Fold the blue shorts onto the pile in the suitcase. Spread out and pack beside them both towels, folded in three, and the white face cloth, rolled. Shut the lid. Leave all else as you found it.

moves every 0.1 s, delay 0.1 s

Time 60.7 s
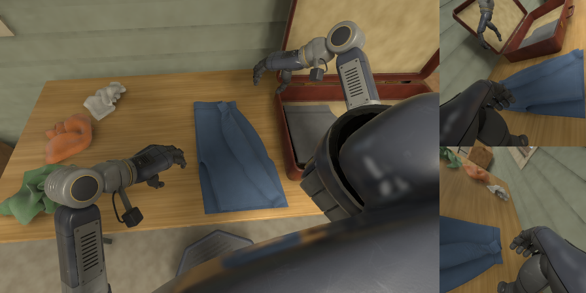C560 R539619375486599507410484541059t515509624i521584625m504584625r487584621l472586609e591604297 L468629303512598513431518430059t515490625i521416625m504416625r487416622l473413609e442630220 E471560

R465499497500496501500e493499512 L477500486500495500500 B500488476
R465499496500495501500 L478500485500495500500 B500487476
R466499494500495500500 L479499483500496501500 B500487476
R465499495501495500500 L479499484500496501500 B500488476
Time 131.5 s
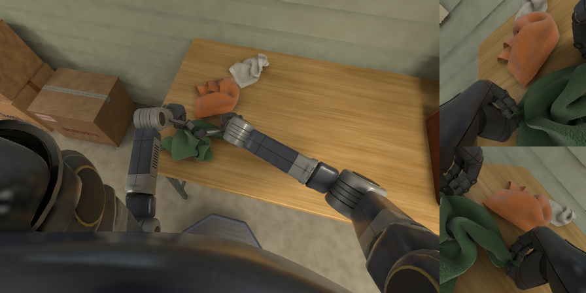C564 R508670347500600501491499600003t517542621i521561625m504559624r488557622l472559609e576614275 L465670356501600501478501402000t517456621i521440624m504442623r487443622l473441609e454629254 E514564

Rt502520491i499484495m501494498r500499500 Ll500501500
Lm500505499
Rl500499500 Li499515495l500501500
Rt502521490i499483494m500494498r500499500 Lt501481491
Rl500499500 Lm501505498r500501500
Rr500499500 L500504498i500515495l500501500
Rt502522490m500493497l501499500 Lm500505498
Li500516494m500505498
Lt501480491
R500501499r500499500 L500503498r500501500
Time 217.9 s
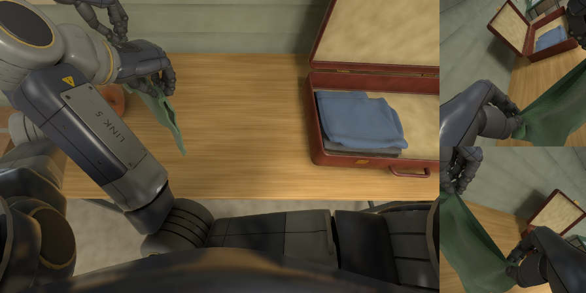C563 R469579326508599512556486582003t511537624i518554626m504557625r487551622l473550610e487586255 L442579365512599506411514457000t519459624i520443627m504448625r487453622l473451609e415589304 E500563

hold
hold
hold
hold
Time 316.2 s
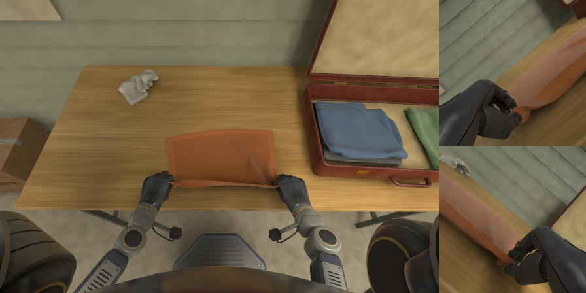C560 R551668309491586550485449585000t515540624i521550626m506551627r487547622l472548609e542608194 L459668310509586550485551415000t518454622i521439626m504444624r488447622l473445609e414604202 E500560

R502501494507500502500 L499501496507500499500
R502500494507500501500 L499501495507500499500
R502501494506500501500e492500502 L499501495506500499500
R502501495506500501500e498500500 L499500496506500499500
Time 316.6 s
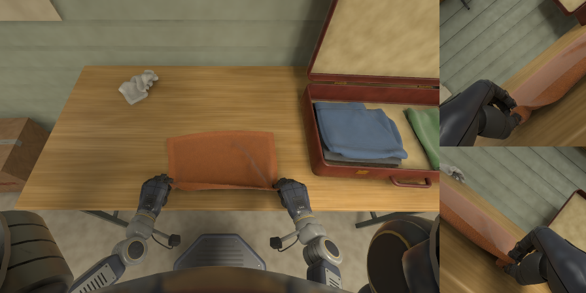C560 R552668307490581558486441580000t515540624i521550626m506551627r487547622l472548609e536608195 L458668308510581558486558420000t518454621i521439626m504443624r488447622l473445609e407603206 E500560

R502500496506500501500e499500500 L499500496506500499500
R502501496505500501500 L500501496505500500500
R502501497504500501500e502500500 L500501497504499500500i499519493
R502500498e504500498
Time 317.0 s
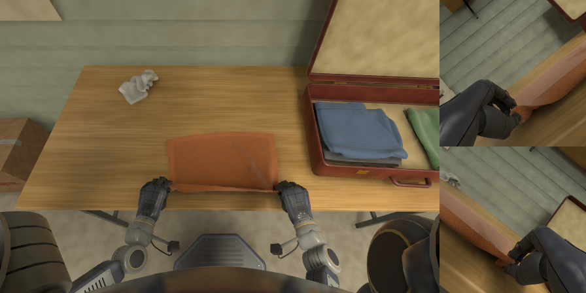C560 R552668305489576564487435575000t515540624i521551626m506551627r487547622l472548609e535608195 L458668307512576564486565425000t518454621i521438626m504443624r488447622l473445609e404602209 E500560

Re502500499 Lm501507497
L500500500500500500500
hold
hold
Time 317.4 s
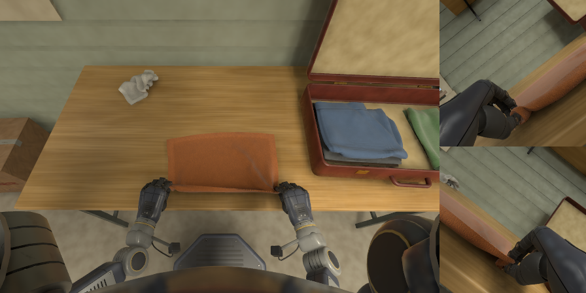C560 R552668305489574566487433573000t515540624i521551626m506551627r487547622l472548609e536608195 L458668307512574566487567427000t518454621i520439626m504443625r488447622l473445609e404603210 E500560

R501500499499500500500t503527488i498485494m499490494r500501500l500502500 L499499500499500500500t500483492i500518494m500506498
R501499499497500500500t502517494i499492497m499495496r500503500l500503500 L499499499497500501500t498495498i500512497m500503499r500497500l499497500
R501499498496500500500t501499499i500506499m498509499r500512500l499511501 L499499498496500501500t497508502i500504499m500498500r500494500l500494500
R501498498496500499500t501496500i500507500m499507499r500510500l500508501 L499498498495500500500t496509502m500499500r500496500l500495500
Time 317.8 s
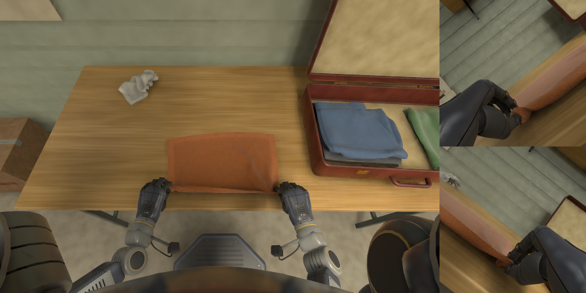C560 R552668305489576564487435575000t514539625i521551626m505549626r487549622l472551609e537607194 L458668306511576564487565425000t518456622i521439627m504443625r488446622l473444609e404602209 E500560

R501498498495500499500t502494500i499508499m499510500r500509500l500508500 L499498498495500501500t496514502i500498499m500494500r500493500l500493500
R501498498495500500500t501493501i499507499m500507500l501504500 L499498498496500501500i500499499m500498500r500497500l500497500
R502498497496500499500t500492500i499510498m500511499r500507500l500508500 L499498497496500501500t499509500i500495499m500495500r500494500l500494500
R503498497496500499500t500497500i500506499m500506500r500503500l500504500 L499498497495500501500t500501500i500499500m500499500r500498500l500498500
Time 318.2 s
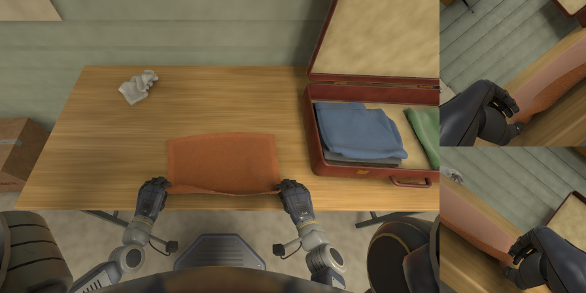C560 R553668304490581558487441580013t515534625i521561625m504561625r487560622l472561610e539605192 L457668305510581558486559421016t514470624i521439625m504439625r488439622l473437609e405600206 E500560

R503498497495500499500t500495500i500508499m500509500r500506500l500506500 L499497497495500500500t501502500i500495500m500496500r500495500l500495500
R503498496495500499500t500497500i500505500 L498498496496500500500t501500500i500498500m500498500r500498500l500498500
R504498496496500500500t500496500i500505500m501506500r500505500l500505500 L497498496496500501500t500503500i500496500m500496500r500496500l500496500
R504498495496500500500t500496500i500504501m501505500r500504500l500504500 L496497496495500501500t500501500i500499500m500498500r500499500l500499500
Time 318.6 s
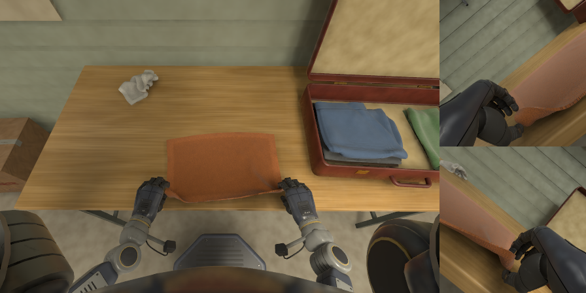C560 R554667302491585552486447584027t515528624i521571624m504571625r487566622l472568610e543603189 L456667303509585552486553417022t515472624i521435625m504435625r488435622l473432609e407599202 E500560

R504497495496500499500l500504500e519494493 L496497495495500501500t500504500i500496500m500496500r500496500l500496500e504494491
R505497496495500499500t500497500r500502500e522493493 L496497495496500501500t500501500i500499500m500499500r500499500l500499500e504494492
R506496496495500499500e524492494 L494496496495501501500t500503500i500497500m500497500r500497500l499497500e510494488
R507494496494501499500t500498500i500502500m500502500r500502500l500502500e529490494 L493494496494501501500t500501500m500499500
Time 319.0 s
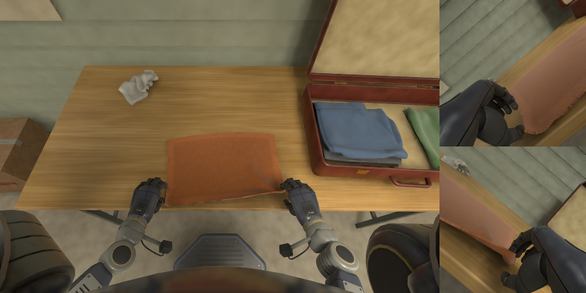C560 R556666299492588546485453587035t515525624i521574625m505574625r487570622l472572610e551601186 L454666301508588546485547413028t515475624i521432625m504432625r488432622l473429609e410596198 E500560

R508492497494502499500i500498500m500499500e538488494 L492492496494501501500t500503500i500497500m500497500r500497500l500497500e532497477
R509491496494502499500m499498501e547485497 L491489496495502501500e555502473
R508489498495501499500t501505499i500499500m499500500r500499500l500499500 L492488497496502501500i500498500m500498500r500498500l500498500e567506478
R506488500496501499500t500498500i500498500m500498500r500501500l500501500e508494498 L493489498495501501500e555507489
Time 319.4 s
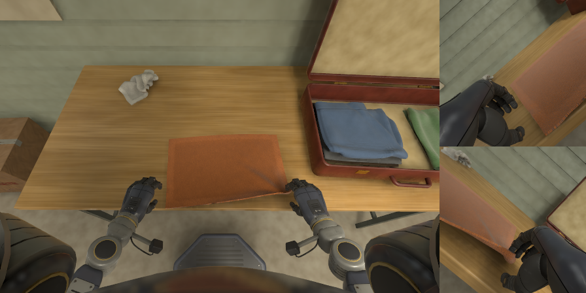C560 R560662297494592538486462591035t515523624i521573625m504573625r487572622l472574610e568595184 L450662299508592539482539410033t515477624i521429625m504429625r488429622l473426609e425595188 E500560

R504489500496502499500i500499500m500499500r500502500l500502500e474503496 L492490499495501500500t500502500i500498500m500498500r500498500l500498500e535506497
R501489500496502500500e459508498 L491490500495502500500l500499500
R500487501496503500500t500497500i500501500m500501500r500502500l500502500e459509501 L492488502496503501500t500502500i500498500m500498500r500498500l500498500
R502486503496504500500i500501501e464509504 L494486503496504501500l500499500
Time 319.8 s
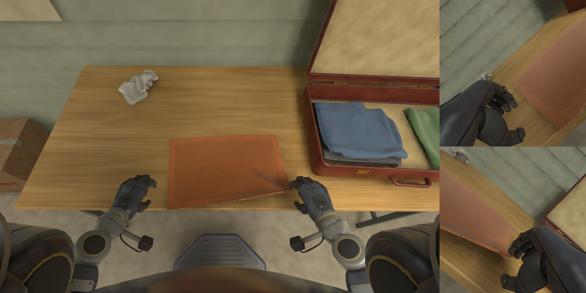C560 R561657297496594533488467594036t515522624i521573625m504572625r487573622l472575610e561596183 L447657299507594532479533408037t515479624i521427625m504427625r488426622l473425609e442598185 E500560

R502485504496504500500t500497500i500502501m500502500r500502500l500502500 L495484505496504501500t500502500i500498500m500498500r500498500l500498500
R502483506496503500500 L495482507497504501500r500499500
R501482507496503500500t500498500i500502500m500502500r500502500l500502500 L495482508497503501500t501502500m500498500r500498500l500498500
R500481508496503500500 L496481510496503501500r500499500
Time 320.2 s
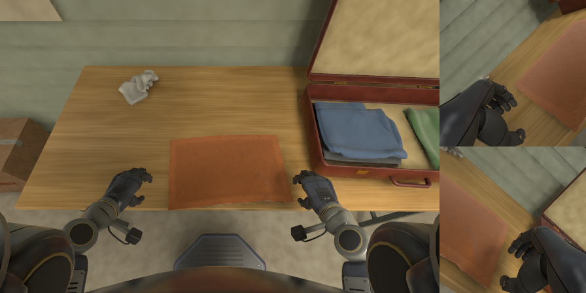C560 R562650299498596528494472596041t515519624i521575626m504574625r487575622l472577610e547600186 L444651301507596527473528408041t514481624i521425625m504425625r488425622l473423609e444602188 E500560

R500480510496504500500t500498500m500502500r500502500l500502500 L496480512496504501500t500502500i500498500m500498500r500498500l500498500
R501479512496504500500 L497479513497504500500t500502500
R501479512497503500500 L498479514497504501500
R500486508498502500500 L499485510
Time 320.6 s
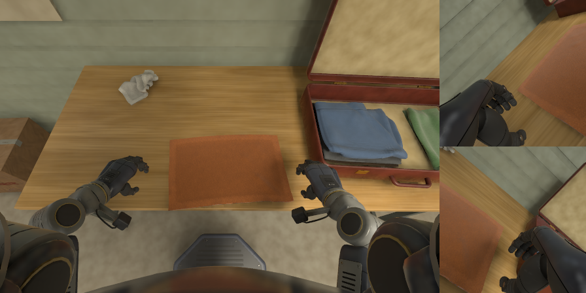C560 R562642303499598522499478598044t514517624i521576626m504576625r487577622l472579610e541607193 L443642306508597521468522408044t515483624i521423625m504423625r488423622l473421609e442611197 E500560

R500494503 L500494503499500500500
hold
L501499499500500500500
hold
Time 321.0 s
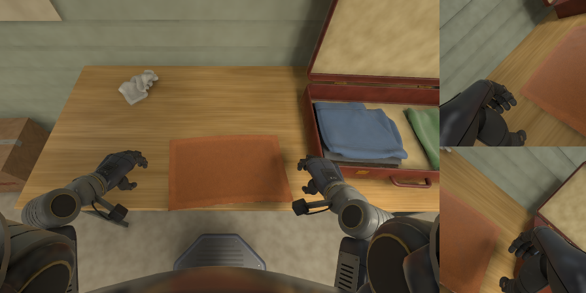C560 R562639305500598521500479598044t514517624i521576626m504577625r487577622l472579610e541611197 L442639307507598519467521408045t515483624i521423625m504423625r488423622l473421609e441615202 E500560

L500500500
B498503495
B494509483
B489517469
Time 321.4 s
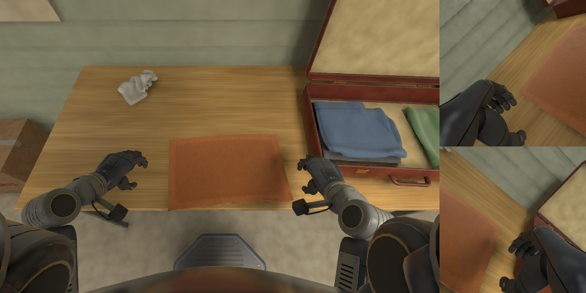C560 R562639304499598521500479598044t514517624i521576626m504577625r487577622l472579610e541611197 L442639307507598519467520408045t515483624i521423625m504423625r488423622l473421609e441615201 E500560

B485524456
B482530446
B479535437
R499500500 B477538431
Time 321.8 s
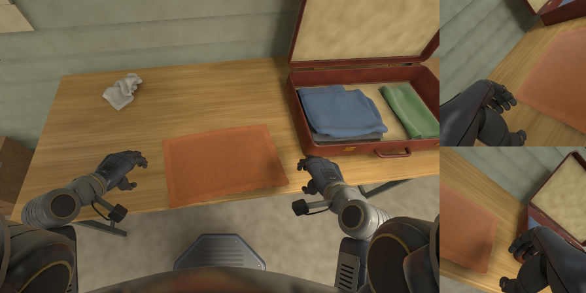C560 R562639305499598521500479598044t514517624i521576626m504577625r487577622l472579610e541611197 L442639307507598519467521408045t515483624i521423625m504423625r488423622l473421609e441615202 E500560

B477540427
B477540427
B477539429
B479536434
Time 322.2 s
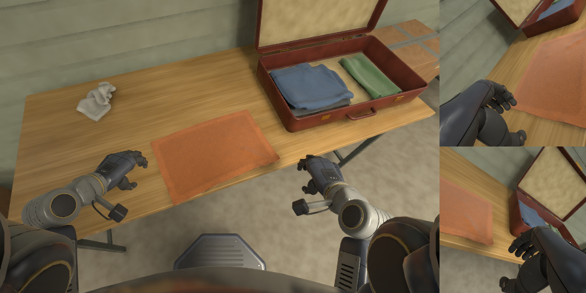C560 R562639305500598521500479598045t514517624i521576626m504577625r487577622l472579610e544611200 L442639308507598519467521408045t515483624i521423625m504423625r488423622l473421609e444615202 E500560

B481532442
B484526452
B488519464
B492512477
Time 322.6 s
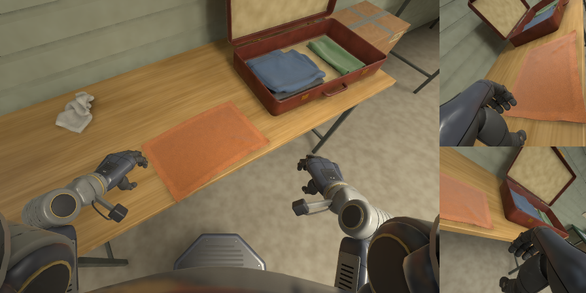C560 R563639305500598521500479598045t514517624i521576626m504577625r487577622l472579610e543611199 L443639308507598519467521408045t515483624i521423625m504423625r488423622l473421609e443615203 E500560

hold
hold
hold
hold
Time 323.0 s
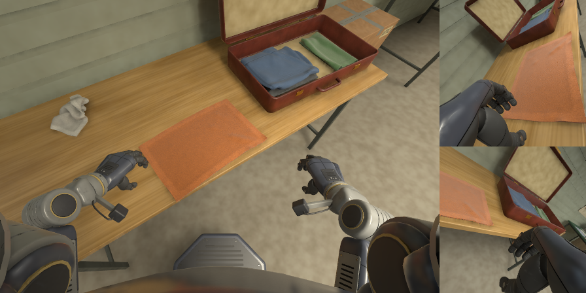C560 R562639305500598521500479598045t514517624i521576626m504577625r487577622l472579610e541611197 L442639307507598519467521408045t515483624i521423625m504423625r488423622l473421609e441615202 E500560

hold
hold
R490500502500501500500i500501499 L500500508500502500500
R481501505499503500500t501499500m500501500 L501500517499504501500t500501500
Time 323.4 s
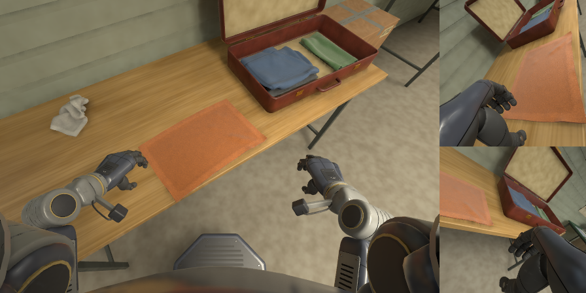C560 R562639305500598521500479598045t514517624i521576626m504577625r487577622l472579610e541611197 L442639308507598519466521408045t515483624i521423625m504423625r488423622l473421609e441615202 E500560

R476500508499504500500i500501500 L502500523499505501500
R472500509499504500500i500501500r500501500l500501500 L501500525499506501500i500499500m500499500r500499500l500499500
R469500509498505501500 L501500526499507501500
R468501509498505501500t500499500i500501500m500501500r500501500l500501500 L502500528499507501500t500501500r500499500l500499500
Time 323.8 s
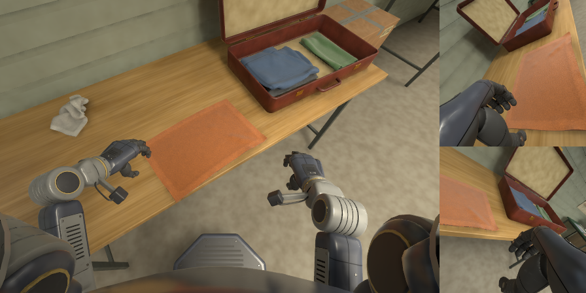C560 R549639308500598518508482598046t515516624i521577625m504578625r487578622l472580610e537612199 L443639319507598517457518412046t515484624i521422625m504422625r488422622l473420609e443626222 E500560

R466501509498505500500e500508510 L503500530499507501500r500499500
R464502509498506500500t500499500i500501500m500501500r500501500l500501500e504512514 L503501531499508501500t500502500i500499500m500499500r500499500l500499500
R463501510499506501500t500499500 L504502531498509501500t500501500r500499500
R463501511498506501500t500499500i500501500m500501500r500502500l500502499e503518525 L504501531498510502500t500501500i500498500m500499500r500499500l500498500
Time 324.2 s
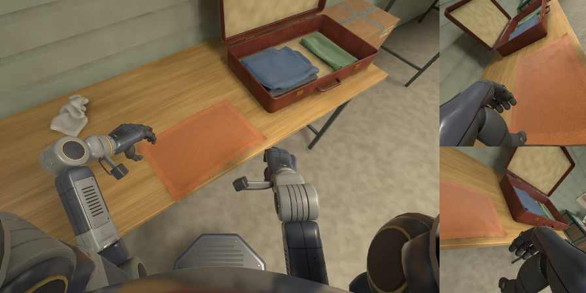C560 R533640313501599516516484597048t515515624i521578625m504579625r487579622l472581610e537616205 L444640333508599513446516417049t515485624i521422625m504421625r487421622l473419609e453631247 E500560

R462502510498507501500t500499500e505520531 L503501531499510502500r500499500
R463503509498507501500t500498500i500502500m500502500e503518534 L504502530499510502500t500502500m500499500r500498500
R464503509498507501500i500501500e497515535 L505503527498510502500
R465503508498508500500i500501500r500501500l501501500e487508530 L505503525499510502500i500499500m500498500l500499500
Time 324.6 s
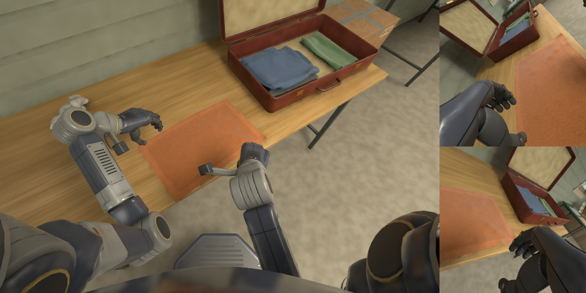C560 R519641317502599513526487596051t515514624i521580625m504580625r487580622l472582609e539622215 L446641344507599510435512425051t515486624i521420625m504421625r487420622l473417609e460628264 E500560

R467504507498507501500i500501500 L505503524499511502500
R468504507498507501500t500499500m500501500r500502500l500501500e468494513 L506504521499511502500t500501500i500498500r500499500l500499500
R470505506498507501500i500501500e466490509 L507505518499510501500
R472505506498507501500t500498500i500501500l500501500e467488507 L508505515499510501500t500502500m500499500r500498500l500499500
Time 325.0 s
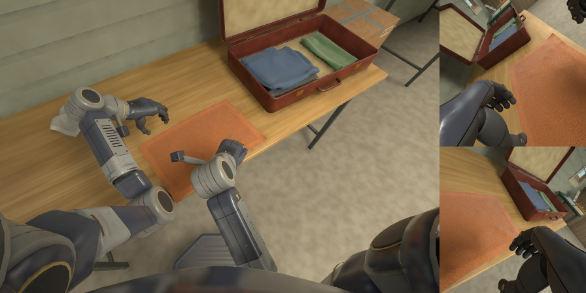C560 R505643320503600509537491592053t515513624i521581625m504581625r487582622l472583609e529623225 L448644354506600506423509436053t515487624i521419625m504419625r487419622l473416609e461623277 E500560

R475505505498507501500t500499500 L509505512499510502500r500499500
R479506505498506501500t500499500i500501500m500501500 L509506510499509502500
R481507504499506501500 L509508507499507502500
R483508503499506502500 L509511505499506502500
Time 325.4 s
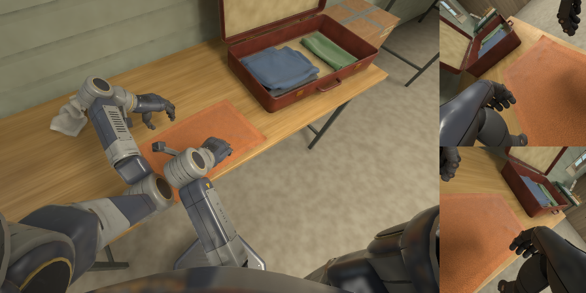C560 R495646323503600505547494588055t515512624i521582625m504582625r487582622l473584609e516618228 L452647360505600503415506448055t515489624i521418625m504418625r487417622l473415609e460619284 E500560

R486513502498504502500 L509514504499505502500
R489519502498504501500 L508518503499505502500
R491522502499504501500 L507520503499504501500
R492523501499503502500 L506520502500503501500
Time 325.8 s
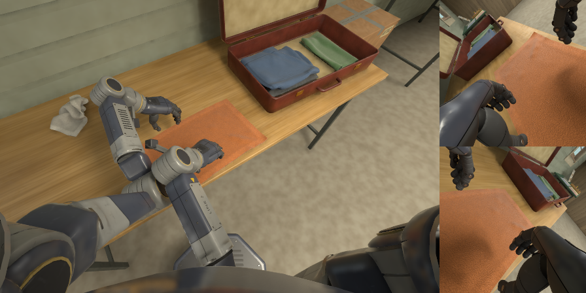C560 R488653325502600502553497585055t515512624i521582625m504582625r487582622l473584609e510614231 L455654362502600501411502455056t515489624i521418625m504418625r487417622l473415609e460619286 E500560

R494521500498503502500 L505518501500503502500
R496517500 L504514501e494502499
R498509499 L502507500500501501500e493501499
L501502499e497500500
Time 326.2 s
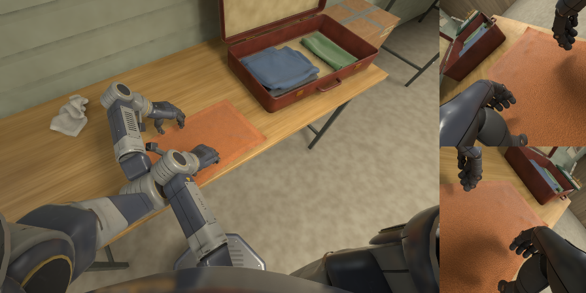C560 R485661325500600500556500583055t515512624i521582625m504582625r487582622l473584609e508614233 L456661363500600500409500458056t515489624i521418625m504418625r487417622l473415609e458619285 E500560

hold
L501499499
R501500500500501500500
hold
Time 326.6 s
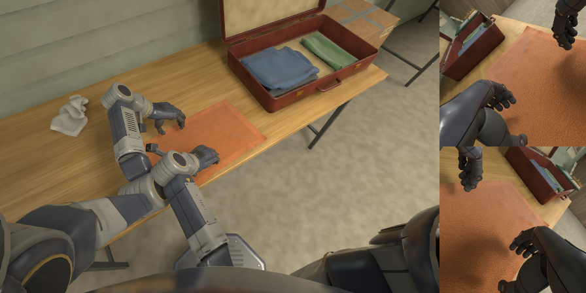C560 R485662325500600500556500583055t515512624i521582625m504582625r487582622l473584609e509614233 L456662363500600500409500459056t515489624i521418625m504418625r487417622l473415609e458619285 E500560

R501499499 L501499499
hold
L502498498
hold
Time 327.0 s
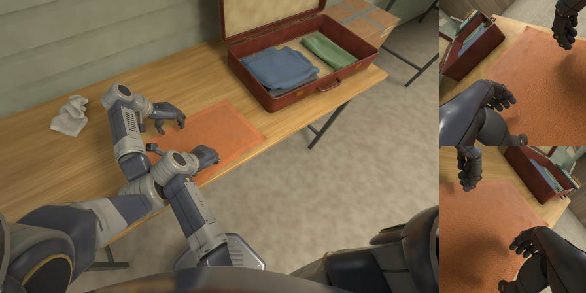C560 R485662325500600500557500582055t515512624i521582625m504582625r487582622l473584609e509614233 L456662363500600500409500459056t515489624i521418625m504418625r487417622l473415609e458619285 E500560

L501499499
hold
R500502499 L501502499
R500506499 L501505499
R501509499 L500509498e493503497
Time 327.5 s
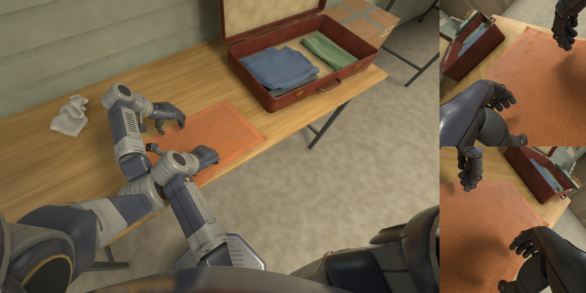C560 R485662325500600500557500582055t515512624i521582625m504582625r487582622l473584609e509614233 L457662363500600500409500459056t515489624i521418625m504418625r487417622l473415609e458619285 E500560

R501512498 L500512498e491504496
R500513498 L500513498
R500511498 L501511498
R501507499 L501507498
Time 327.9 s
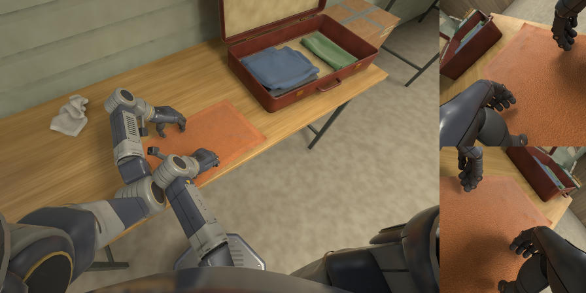C560 R485667325500600500557500582055t515512624i521582625m504582625r487582622l473584609e510615233 L456667362500600500409500459056t515489624i521418625m504418625r487417622l473415609e455621283 E500560

R501503499
hold
hold
R501499499
hold
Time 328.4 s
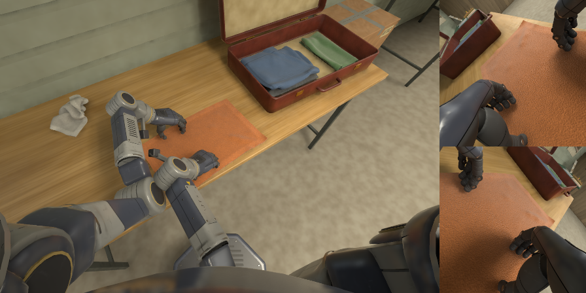C560 R485669325500600500557500582055t515512624i521582625m504582625r487582622l473584609e510615234 L456669362500600500409500459056t515489624i521418625m504418625r487417622l473415609e455621283 E500560

hold
R502499499
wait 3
R501500499 L501500499
R501501499 L501501499
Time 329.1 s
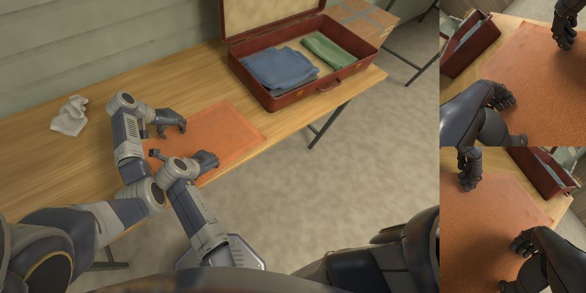C560 R485669325500600500557500582055t515512624i521582625m504582625r487582622l473584609e510615234 L456669362500600500409500459056t515489624i521418625m504418625r487417622l473415609e455621283 E500560

L501503499
R501501499 L501503499
R501501499 L501502499
R501501499 L501502499
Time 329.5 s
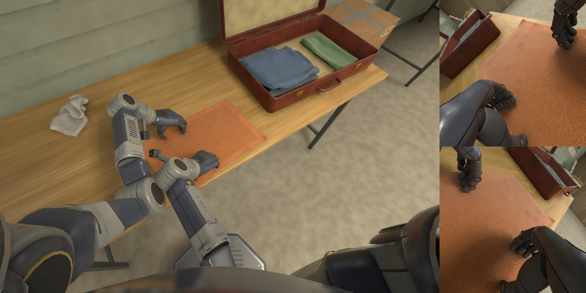C560 R485670324500600500557500582055t515512624i521582625m504582625r487582622l473584609e510615234 L456670362500600500409500459056t515489624i521418625m504418625r487417622l473415609e455621283 E500560

R501502499 L501503499
Rm501500500 L501504499
Lt501499500
Rt500499500 Li500499501
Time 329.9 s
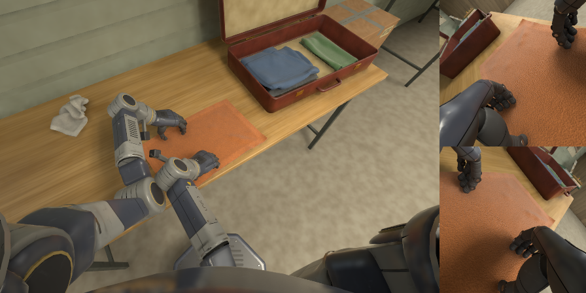C560 R485670325500600500557500582055t515512624i521582625m504582625r487582622l473584609e510615234 L456671363500600501409500459056t515489624i521419625m504419625r487417622l473415609e455621283 E500560

R500502499t500504500i500498500m500499500r500495500l500494500 Lt501495500i500502500m500501500r500506500l500507500
Rt501514499i499493500m500497500 Lt501486499i500507500m500503500
Rt501523496i499488499m500494499 Lt501478497i500511499m500505499r500505500
Rt501522496i500488499m500493499r500497500l500498500 Lt501479497i500512499m500507500r500503500l500502500
Rt501519495i500487498m500491499r500494500l500495500 Lt502481496i499513498m500509499r500505500l500504500
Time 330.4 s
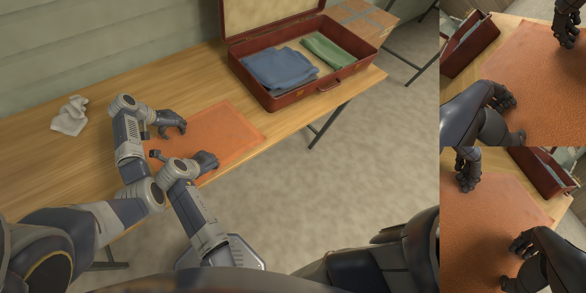C560 R485670325500600500557500582033t516528622i521574625m504578624r487577622l473579609e510615234 L457671363500600501409501459035t515474623i521425625m504422624r487423622l473422609e455621283 E500560

Rt500506499i500492499m500493500r500492500l500493500 L499502498t501492499r500507500l500507500
Rt500500501m500494500r500492500l500493500 Lt500498500i500507499m500506500r500508500l500508500
R501502498t499481505i500507502m500501502r500501500l500502500 L499502499t499504502i500503500r500507500l500506500
Rt499488504i500504501r500498500l500498500 L499502499m500503501r500505500l500505500
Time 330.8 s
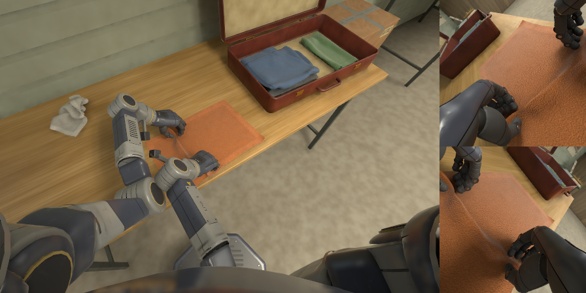C560 R485670325500600500557500582015t516538620i521566624m504570624r487570622l472572609e510615234 L457671362501600500409501459016t517463621i521433624m504430624r487430622l473429609e455621283 E500560

Rt499489502i500503501m499500501r500501500l500501500 L499503499t499504502i500501501r500503500
R501502499t499497501r500496500l500495500 Lt500497499i500505500m500503500r500503500l500503500
Rt500508499i500496500m500498500r500496500 Lt500492498i500507499m500505500
Rt501519495i500491498m500496499 Lt500494499r500502500l500502500
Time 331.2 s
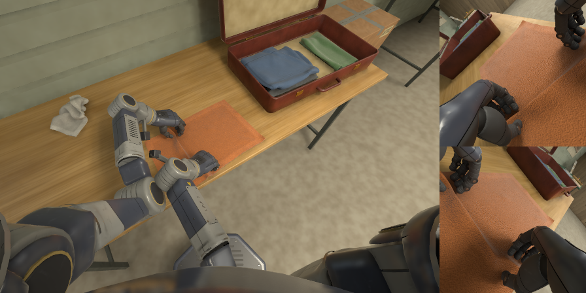C560 R485670325500600501557499582029t515526624i521569625m504571625r487569622l472571609e510616234 L457671363501600501409501459017t516465622i521435625m504432624r487436622l473434609e455621284 E500560

Rt503526491i499486496m500493498l500498500 Lt500498500i500504499r500502500l500502500
Rt502522491i499486496m500492498r500498500l500497500 Lt500493498i499507499m500505500r500503500l499503500
Rt502513495r500497500l500497500 Lt500492497m500505499
Rm500496499l500497500 Lt500493498r500502500l500502500
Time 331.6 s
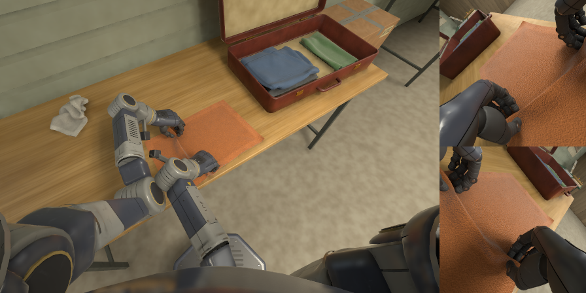C560 R485670325500600500557500582004t516545619i521562623m504565623r487565622l472567609e510615234 L457671363501600500409501459010t517462622i521438624m504435625r487439622l473437609e455621283 E500560

R501502499t502509497m500496500r500497500l500497500 Lt500496499r500502500l500502500
Rt501506498i500491498l500497500 Lt499500500i500503499m500502500r500502500l500502500
Rt501502500i500493499m500497500r500498500 Lt499502501i500502500m500501501r500502500l500502500
R500503498t502510496i500489497m500495499r500498500l500498500 L499503499t500497499i500505499m500502500
R500503498r500498500l500498500 Lt501489496i500509497m500504499
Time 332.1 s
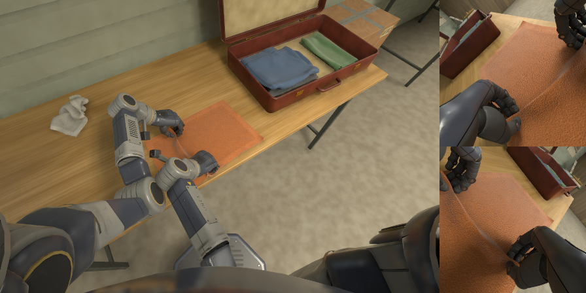C560 R485670325500600501557499582003t516544621i521561624m504563624r487560622l472562609e510616234 L457671363501600500409501459006t516461622i521439625m504439624r487442622l473440609e455621284 E500560

R500502498t502515493i499487496m500494498 Lt502482492i500513495m501506498r500501500l500501500
Rt502516493i499486496r500499500 Lt502481492i499514495
Rt502517492i499486495 Lt502481492m500505498
Rm501494498r500499500l500499500 Lr500501500l500501500
Rt502518492i500485495m501493498r500498500l500498500 Lt502481491i499513495m500505498r500502500l500502500
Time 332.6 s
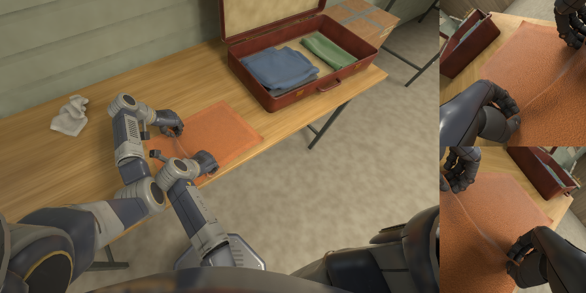C560 R485670325500600501557499582002t516545621i521561625m504562624r487559622l472561609e510616234 L456671363500600500409500459001t516458621i521442624m504442624r487443622l473441609e455621284 E500560

L500503499t502481491m501506498
Li500514495
R500503499t502518491i499484494m500492497r500499500
Rl500499500 Lm500506498
Lt502480491i499514495r500501500l500501500
hold
L501503499m500506498
Li499515495m500507498r500501500l500501500
L500503499t502479490
